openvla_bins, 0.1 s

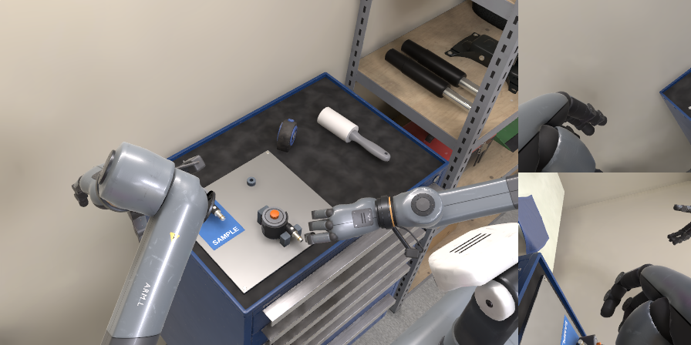R 119 117 1200, -60 12 79, -79 11 -61, 17, tips 17 23 107, 26 69 110, 6 44 74, -13 40 66. L -209 63 893, -3 65 76, 64 59 -48, 96, tips 17 13 122, 29 -106 123, 6 -107 125, -18 -107 121. Base. Camera 1100, 4 -65 -76

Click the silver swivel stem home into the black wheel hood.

128 128 128 128 128 128 47 128 128 128 128 128 128 128 128 128 128 128 128 128 128 128 128 128 128 255 128 128 128 128 128 128 128 128 128 128 128 128 128 128 128
